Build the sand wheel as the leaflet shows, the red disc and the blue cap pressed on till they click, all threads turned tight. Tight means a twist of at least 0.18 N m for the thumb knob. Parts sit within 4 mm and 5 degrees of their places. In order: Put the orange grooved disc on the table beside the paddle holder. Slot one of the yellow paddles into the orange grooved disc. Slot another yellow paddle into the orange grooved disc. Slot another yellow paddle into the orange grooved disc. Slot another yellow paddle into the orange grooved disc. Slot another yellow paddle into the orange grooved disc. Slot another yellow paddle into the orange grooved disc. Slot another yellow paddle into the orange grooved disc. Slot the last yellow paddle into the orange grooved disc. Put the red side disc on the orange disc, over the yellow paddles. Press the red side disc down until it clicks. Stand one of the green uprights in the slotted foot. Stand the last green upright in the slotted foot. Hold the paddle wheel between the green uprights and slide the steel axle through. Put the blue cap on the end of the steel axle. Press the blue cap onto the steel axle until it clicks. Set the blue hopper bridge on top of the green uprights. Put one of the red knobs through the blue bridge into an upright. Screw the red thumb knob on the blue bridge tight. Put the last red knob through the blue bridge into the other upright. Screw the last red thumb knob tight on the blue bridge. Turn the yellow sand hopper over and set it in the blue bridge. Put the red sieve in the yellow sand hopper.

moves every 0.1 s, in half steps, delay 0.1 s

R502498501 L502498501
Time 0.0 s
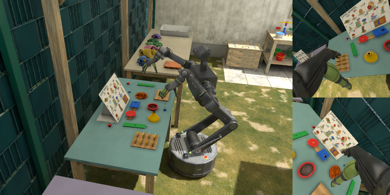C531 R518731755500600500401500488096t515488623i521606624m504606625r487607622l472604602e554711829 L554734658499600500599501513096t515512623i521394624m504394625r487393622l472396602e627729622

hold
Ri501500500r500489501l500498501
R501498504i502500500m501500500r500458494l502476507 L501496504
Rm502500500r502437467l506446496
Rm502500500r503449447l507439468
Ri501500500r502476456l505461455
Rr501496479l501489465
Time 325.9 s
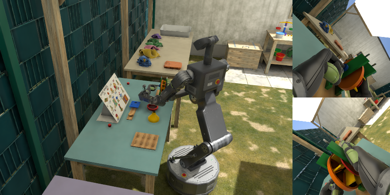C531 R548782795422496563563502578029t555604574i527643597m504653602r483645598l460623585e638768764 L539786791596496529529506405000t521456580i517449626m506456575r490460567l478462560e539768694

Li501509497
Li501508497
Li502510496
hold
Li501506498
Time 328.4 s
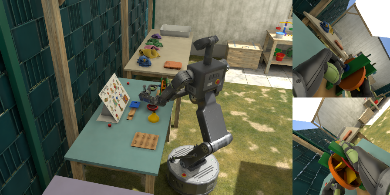C531 R548781795422496563563502578029t555604574i527643597m504653602r483645598l460623585e638768765 L540787791596496529529505405000t521456580i521453624m506456575r490460567l478462560e540769694

R504500501m500499500 L498494501i499511495
R507502502m500501500 L494494502
R509502502m500501500 L494496502i502508496
R508500500 L492496502i500501500
R514498496 L486496502i499497501
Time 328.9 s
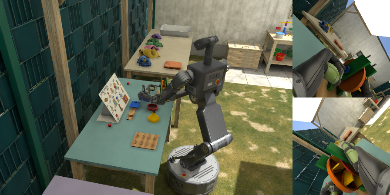C531 R549782795422495563563503578030t555604574i527643597m504654602r483645598l460623585e639769765 L538786792596496527528506404000t521457581i519461621m506456575r490460567l478462560e539767697

R523498494498498501500 L482496503
R533498493492492502500 L480496503i499496502
R541500491487486506500 L486498504i499495502
R548502487477478508500e574504536 L494498502
R550504485470470510500 Li500498501
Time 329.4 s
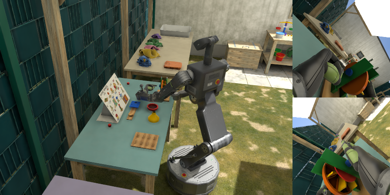C531 R556782793418498557556510582030t555604574i527643597m504654602r483645598l460623585e647771768 L533786792596496527528506404000t521456580i517454624m506456575r490460567l478462560e536763701

R550504485466464513500
R548504485464464514500
R543504484466464513500
R536502486472470512500e574472538
R527502491479478508500
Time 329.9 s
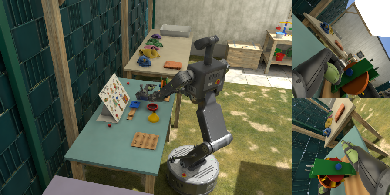C531 R568784788404501527525543587030t555604574i527643597m504654602r483645598l460623585e673768779 L533786792596496527528506404000t521456580i518452625m506456575r490460567l478462560e536763702

R517500495487486506500
hold
L501496498
hold
hold
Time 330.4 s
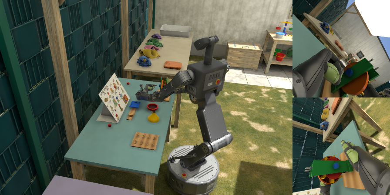C531 R571785787402500519516551585030t555604574i527643597m504654602r483645598l460623585e681764783 L533786793596496527528506404000t521456580i518452625m506456575r490460567l478462560e536763702

hold
Rt502499501i500499501
R501498498t516486509i499493508m500495505r500495505l500499501
Rt523459526i499485515m501482514r501467520l501485512
Rt506429542i498470523m502470520r505418512l508447518
Rt466411542i498469519m502461517r507404472l516422491
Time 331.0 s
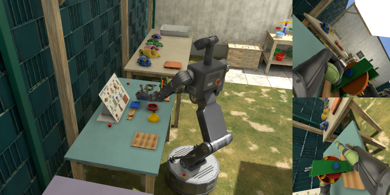C531 R571785786402500519516550585042t575580590i526633608m505642612r483624613l461614593e681764783 L533786792596496527528506404000t521456580i518452625m506456575r490460567l478462560e536763702

Rt441423525i498478512r506434452l516435463
Rt454453507m500483503r503476460l515471461
Rt476476498l506496478
Rt493490497r500499493l501500493
Rt493509500i500491501m500490500r500501495l500500496
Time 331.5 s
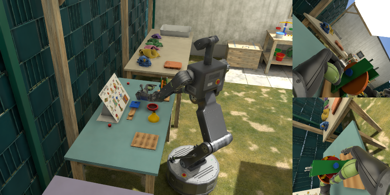C531 R571785786402500519516550585096t521490624i524606624m506607625r490539571l479539562e681764783 L533786792596496527528506404000t521456580i518452625m506456575r490460567l478462560e536763702

R500498500500498500500t495516501i500488501m500487500
R496498501t497516501i500487500m500487500
R494500502t499512500i500489500m500488500
R494500502500498500500t500513500i500488500m500488500
R494498502t500514500i500487500m500488500
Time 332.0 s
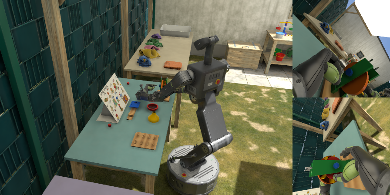C531 R570785787402500518516550585066t515508624i523589625m506589625r490540566l479539560e680764783 L533786793596496527528506404000t521456580i518452625m506456575r490460567l478462560e536763702

R494498502499498498500t500512500i500488500m500488500
R494498502t500509500i500488500m500488500
R498498501500498500500t500499500i500499500m500499500
R500498500t501509498i500495499m500496499r500500498l500500499
Rt500500499i500499500m500499500r499500500l501500500
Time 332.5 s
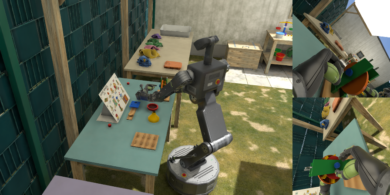C531 R568785787401501516514551585039t515520625i523574625m506575625r490540566l479539560e679764784 L533786793596496527528506404000t521456580i518452625m506456575r490460567l478462560e536763702

Rt501511498i500492499m500493499r500500498l501500499
R499498498t499499501i500499501m500499501r500500501l500500501
R494498500t500504500i500498500m500498500r501500500l500501500
R488498501t499496501i500501500r500500501l500500501
R486498502m500499500
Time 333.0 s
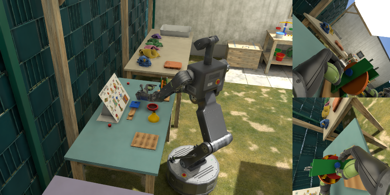C531 R567785788401501516514551585028t515527624i523570625m506571625r490540566l479539559e679764784 L533786792596496527528506404000t521456580i518452625m506456575r490460567l478462560e536763702

R488498501i500501500
R494498500
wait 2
Rt500503500i500497500m500497500
Rt500505500i500496500m500495500
Ri500496500
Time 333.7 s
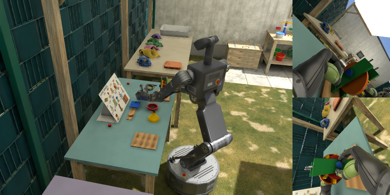C531 R565785788401501516514551585030t515524624i523570625m506570625r490540566l479539560e676764784 L533786792596496527528506404000t521456580i518452625m506456575r490460567l478462560e536763702

Rt500504500i500496500m500495500
Rt500504500i500496500m500495500
Ri500496500m500495500
Rt500504500i500496500m500495500
Rt500499500i500498500m500495500
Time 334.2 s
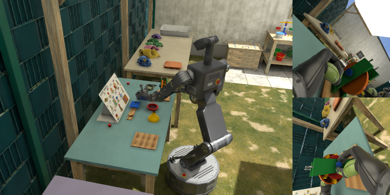C531 R565785788401501516514551585017t515530624i523563625m506562625r490540566l479539560e676764784 L533786792596496527528506404000t521456580i518452625m506456575r490460567l478462560e536763702

Rt500503499m500499499
Rt501508498i500498499m500499499r500500498l500500498
Rt501512496i499496498m500498498r500500497l501500497
Rt501510497
Ri499495498m500495498r500500497l501501497
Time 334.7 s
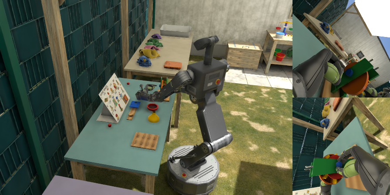C531 R565785788401501516514551585015t515532624i524562625m506561625r490540564l479539558e676764784 L533786792596496527528506404000t521456580i518452625m506456575r490460567l478462560e536763702

Rr500500497
Rt500509498i500495499l500500498
Rr500500497l500500498
hold
Rr500501497l500501498
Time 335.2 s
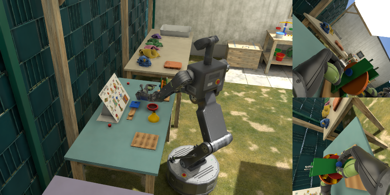C531 R565785788401501516514551585014t515532624i524562625m506560625r490540560l479540555e676764784 L533786792596496527528506404000t521456580i518452625m506456575r490460567l478462560e536763702

R504498499
R506498498
R508498498r499501498l500501498
hold
R504498499
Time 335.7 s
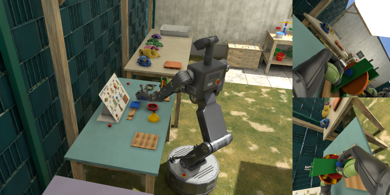C531 R565785788401501516514551585014t515532624i524562625m507560625r490541557l479541552e677764784 L533786792596496527528506404000t521456580i518452625m506456575r490460567l478462560e536763702

R503498497r500502499
hold
hold
hold
hold
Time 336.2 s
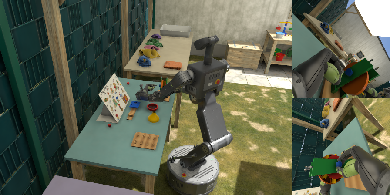C531 R566785788401501516514551585014t515532624i524562625m507560625r490543556l478541551e677764783 L533786793596496527528506404000t521456580i518452625m506456575r490460567l478462560e536763702

hold
hold
hold
R504498499
R506498498
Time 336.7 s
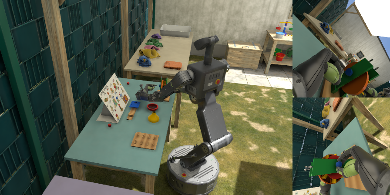C531 R566785788401501516514551585014t515532624i524562625m507560625r490543556l478541551e677764783 L533786793596496527528506404000t521456580i518452625m506456575r490460567l478462560e536763702

R512498497
R517498495
R522498496
R524498496
R522498496
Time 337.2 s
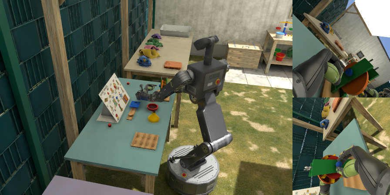C531 R569785787401501516514551585014t515532624i524562625m507560625r490543556l478541551e680764783 L533786792596496527528506404000t521456580i518452625m506456575r490460567l478462560e536763702

R516498498
R508498498
hold
hold
hold
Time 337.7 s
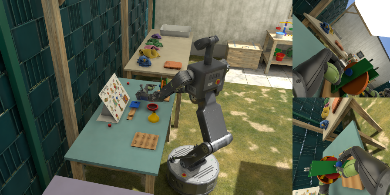C531 R572785787401501516514551585014t515532624i524562625m507560625r490543556l478541551e683763783 L533786792596496527528506404000t521456580i518452625m506456575r490460567l478462560e536763702

hold
hold
hold
R499498498 L507498496
R496498499 L515498494500498500500
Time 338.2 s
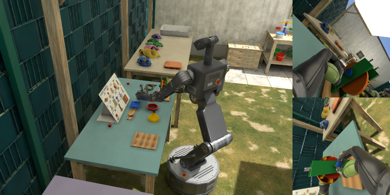C531 R572785787401501516514551585014t515532624i524562625m507560625r490543556l478541551e683763783 L533786793596496527528506404000t521456580i518452625m506456575r490460567l478462560e536763702

R492498500500502500500 L521498492500496500500
R487498499 L525498491501496498500
R485498500e480500503 L523498492501496498500
R488498501500502500500 L517498495
R490498501 L510498497
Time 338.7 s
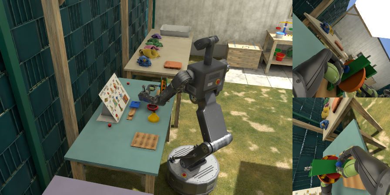C531 R569785787401501517515551585014t515532624i524562625m507560625r490543556l478541551e680764783 L538786791595495530531506405000t521456580i518452625m506456575r490460567l478462560e540768695

R494500502 L508498498
R498498501
hold
hold
R499498498 Li499500500
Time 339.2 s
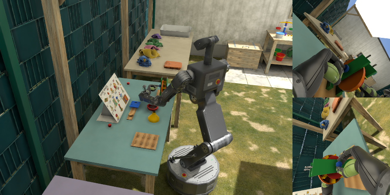C531 R568785787402501518516551585014t515532624i524562625m507560625r490543556l478541551e678764783 L539786791595495531531506405000t521456580i518452625m506456575r490460567l478462560e540769694

R498498499
R496498499t502509498i499495499
R496498499
R496498501
R496498501
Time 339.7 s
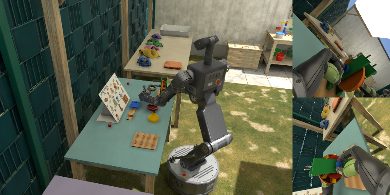C531 R566785787402501518516551585014t516532624i524562625m507560625r490543556l478541551e677765783 L539786791595495530531506405000t521456580i517452625m506456575r490460567l478462560e540769694

R496498499
R498498499
R500498500
R500498500t500510497
hold
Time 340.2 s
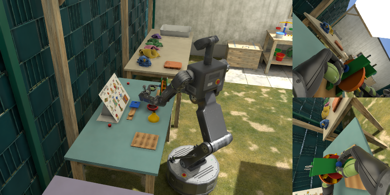C531 R565785788402501518516551585014t516532624i524562625m507560625r490543556l478541551e676765783 L539786791595495530531506405000t521456580i517452625m506456575r490460567l478462560e540769694

hold
hold
Rt500505499i499497499m500498499
Rt500499500i500499500m500499500
Rt500498500i500502500m500502500
Rt500496500i500505500m500504500
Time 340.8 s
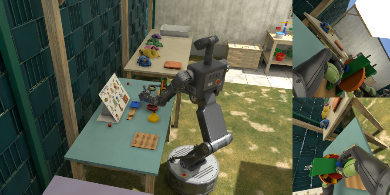C531 R565785788402501518516551585015t516531625i524562625m507560625r490543556l478541551e676765783 L539786791595495530531506405000t521456580i517452625m506456575r490460567l478462560e540769694

Rt500492500i500509500m500510500r500499502l500499501 L500498500
R504498499i500507500m500509500r500496503l501497503 L498498501501500502500
R516498498t499496500r500499505l501498505
R531498494r500499504 L499498498
R537498492r500501505l500500502
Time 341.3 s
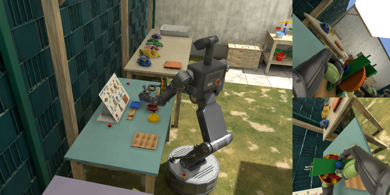C531 R566785787402501518516551585032t516523625i524571626m507570625r490540559l479539554e677765783 L539786791595496530531506405000t521456580i517452625m506456575r490460567l478462560e540769694

R535496493i500499500r500499505l500501503
R522498496
R508498498r500500502l500500503
Rr500500501
hold
